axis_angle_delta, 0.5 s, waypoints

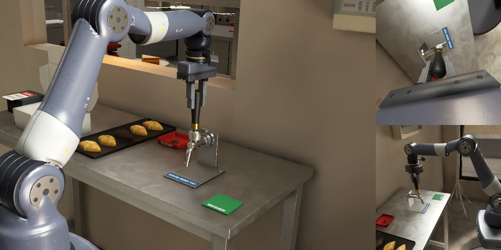R 594 -102 225, 1 0 -100, -95 33 -1, 31. Base. Camera -499 -627 576, 84 42 -33, 46 -89 3

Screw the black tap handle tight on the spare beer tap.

position: 0.1 0.1 0.0; rotation: 0.01 0.00 -1.00 59.4; gripper: 0.0
base: 0.0 0.0 0.0
